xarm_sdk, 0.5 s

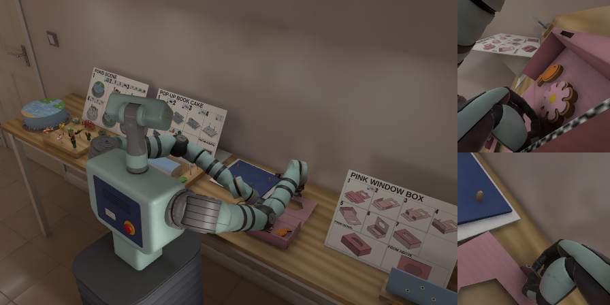R 662 -217 876, -10 -2 -99, 98 19 -11, 0, tips 15 33 89, 16 45 92, 5 36 60. L 478 -208 862, 23 -15 -96, -43 87 -24, 0, tips 14 -35 90, 16 -42 91, 5 -38 53. Base. Camera -602 -904 2043, 63 54 -56, 64 -76 -1
right.set_servo_cartesian([662.4, -216.6, 875.8, -173.9, 0.2, 100.8])
right.set_gripper_position(0)
right.move_thumb(14.8, 32.6, 89.1)
right.move_index(15.7, 44.9, 91.7)
right.move_middle(5.3, 36.5, 59.8)
left.set_servo_cartesian([478.0, -208.2, 861.7, -166.0, 7.7, -151.5])
left.set_gripper_position(0)
left.move_thumb(14.3, -34.6, 89.9)
left.move_index(16.3, -41.5, 90.9)
left.move_middle(5.4, -37.8, 52.8)
base.move(0.0, 0.0, 0.0)

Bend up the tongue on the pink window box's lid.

right.set_servo_cartesian([649.2, -218.7, 923.3, -196.5, -0.1, 100.7])
right.move_thumb(15.5, 38.5, 85.8)
right.move_index(17.7, 35.1, 85.8)
right.move_middle(5.4, 36.5, 55.6)
left.set_servo_cartesian([479.5, -207.8, 856.2, -165.9, 7.8, -151.5])
left.move_thumb(18.3, -52.5, 77.1)
left.move_index(20.4, -25.2, 77.3)
left.move_middle(5.4, -37.4, 52.9)
